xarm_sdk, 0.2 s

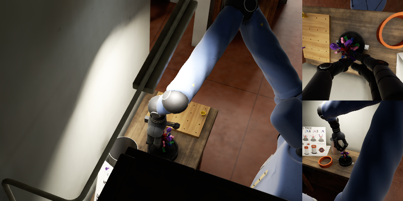R 584 70 124, 9 -15 -98, -20 97 -17, 0, tips 0 -8 175, 15 12 178, -15 6 176. Camera 110 1013 1655, 30 -56 -78, -87 -49 2
arm.set_servo_cartesian([583.9, 70.4, 123.8, -170.4, 3.2, -167.6])
arm.set_gripper_position(0)
arm.move_thumb(0.0, -8.4, 174.6)
arm.move_index(15.2, 12.1, 178.0)
arm.move_middle(-15.2, 6.0, 175.5)

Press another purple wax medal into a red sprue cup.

arm.set_servo_cartesian([583.5, 70.1, 123.8, -170.5, 3.2, -167.6])
arm.set_gripper_position(48)
arm.move_thumb(0.0, -17.4, 175.6)
arm.move_index(15.2, 18.1, 178.0)
arm.move_middle(-15.2, 14.1, 177.5)
